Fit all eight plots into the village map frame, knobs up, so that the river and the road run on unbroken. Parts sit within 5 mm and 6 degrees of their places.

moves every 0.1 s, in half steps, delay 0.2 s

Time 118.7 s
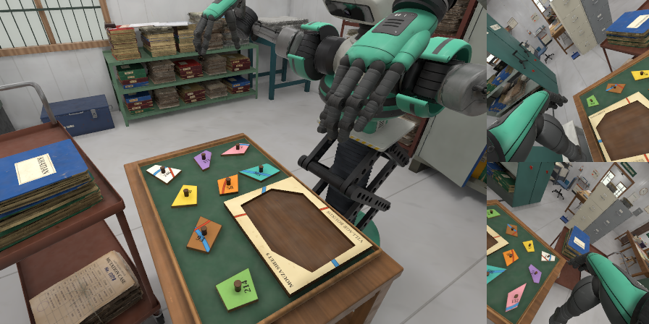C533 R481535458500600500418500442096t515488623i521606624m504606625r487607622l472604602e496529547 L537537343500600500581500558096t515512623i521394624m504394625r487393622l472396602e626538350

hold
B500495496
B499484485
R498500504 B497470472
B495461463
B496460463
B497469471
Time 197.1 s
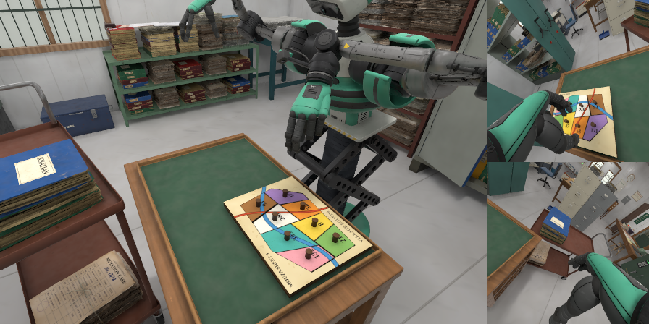C533 R461535509500600500412500452096t515488623i521606624m504606625r487607622l472604602e504537586 L529575390498600497546504589042t515482625i524425626m506425626r490460566l478461559e612530366

hold
hold
hold
hold
hold
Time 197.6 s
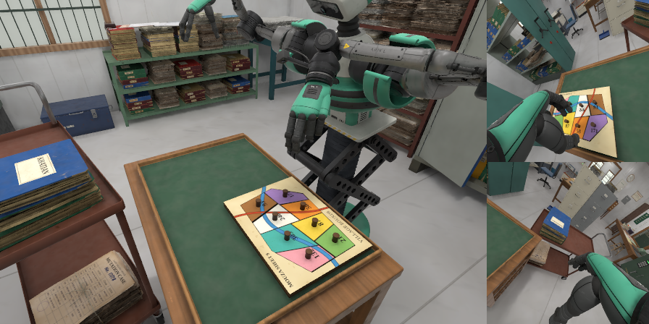C533 R461535509500600500412500452096t515488623i521606624m504606625r487607622l472604602e504537586 L529575390498600497546504589042t515482625i524425626m506425626r490460566l478461559e612530366

done
